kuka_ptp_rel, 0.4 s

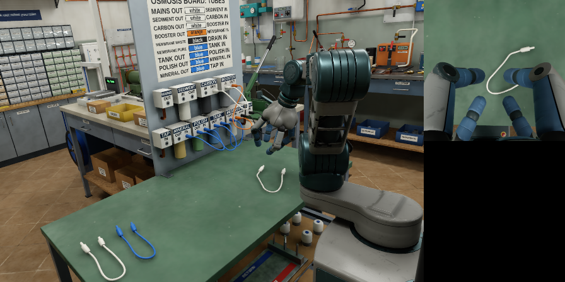R joints 0 56 -40 144 -38 55 114, 445 -81 168, 42 0 -91, -64 -71 -30, 45, tips 0 -32 157, 32 0 157, 0 32 158, -32 0 157. Torso joints 579. Base. Camera -102 711 538, 67 -66 -34, -72 -69 -8

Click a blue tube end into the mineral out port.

PTP_REL {A1 -0.01, A2 0.02, A3 -0.03, A4 0.00, A5 -0.06, A6 0.02, A7 0.06}
GRIP(45.7)
SET_base({forward 11.5, left 0.0, turn_left 0.64})
